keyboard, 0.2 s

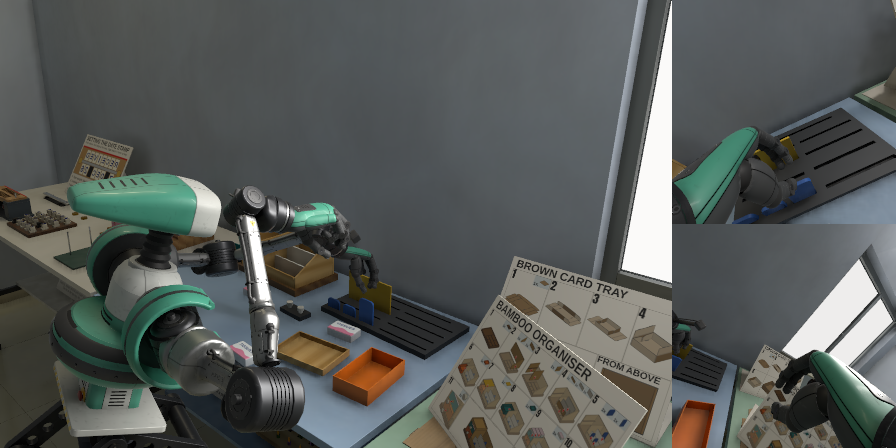R -1 441 1112, 43 87 25, 75 -50 44, 18, tips 15 30 124, 24 63 125, 7 63 125, -10 41 66, -21 39 59. L 97 719 1526, 27 95 -16, -67 7 -74, 19, tips 15 -30 125, 23 -63 126, 7 -64 125, -10 -41 65, -22 -39 60. Base. Camera 1605, 0 33 94, 100 -1 0

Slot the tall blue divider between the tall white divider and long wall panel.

L> f1 s1
